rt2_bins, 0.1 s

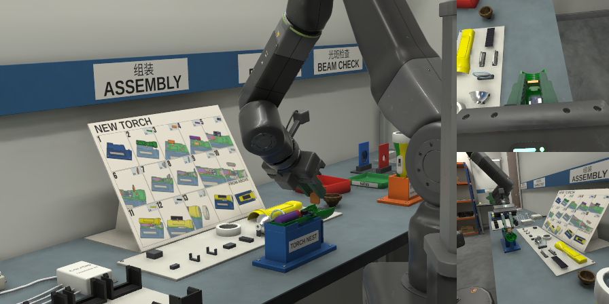R 473 201 923, 61 -43 -66, -58 -82 0, 21. Base. Camera -919 222 1240, 98 11 -16, 10 -99 -4

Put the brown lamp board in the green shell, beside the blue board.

0 128 128 123 128 128 128 220 128 128 128
